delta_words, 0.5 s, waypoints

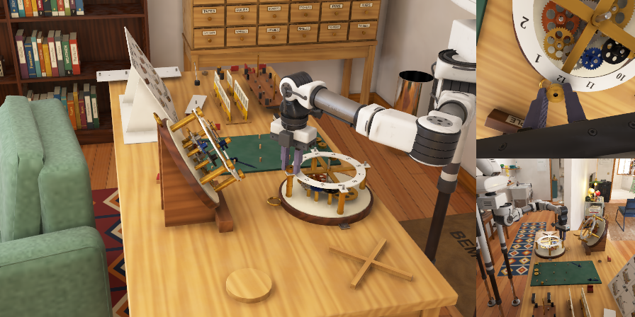R 151 737 1321, 0 100 0, 81 0 -59, 24. Base. Camera 848, 1 48 88, 100 -2 0

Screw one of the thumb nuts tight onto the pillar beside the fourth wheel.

R down 1 cw 63 tipright 1 close 24 B500500500
